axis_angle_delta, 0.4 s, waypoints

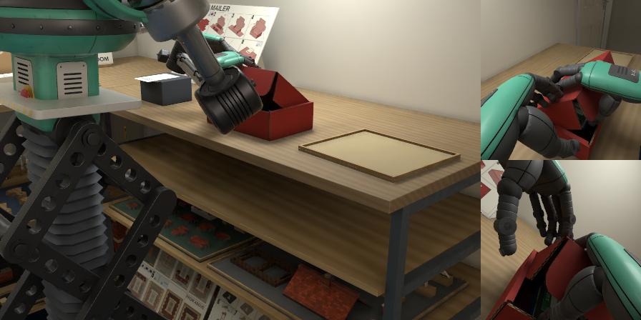R 505 120 916, 57 5 -82, 82 9 57, 96, tips 14 -11 123, 21 103 125, 4 103 125, -12 104 122, -28 102 103. L 489 177 950, -24 -56 -79, -74 63 -23, 71, tips 15 -5 124, 21 -90 125, 4 -93 125, -13 -88 121, -27 -91 109. Base. Camera -433 -971 1205, 62 71 -32, 75 -66 -1

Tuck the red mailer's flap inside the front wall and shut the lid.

right position: -1.1 0.1 1.9; rotation: 0.13 -0.99 0.00 5.4; gripper: 8.4; thumb: 0.3 0.7 0.2; index: 0.0 0.0 0.0; middle: 0.0 0.0 0.0; ring: 0.0 0.0 0.0; little: 0.0 0.1 0.0
left position: -1.3 -0.3 -2.0; rotation: 0.35 0.76 -0.55 1.1; gripper: 6.7; thumb: 0.0 0.0 0.0; index: 0.0 0.2 0.0; middle: 0.0 0.7 0.0; ring: 0.0 0.0 0.0; little: 0.0 0.0 0.0
base: 0.0 0.0 0.0
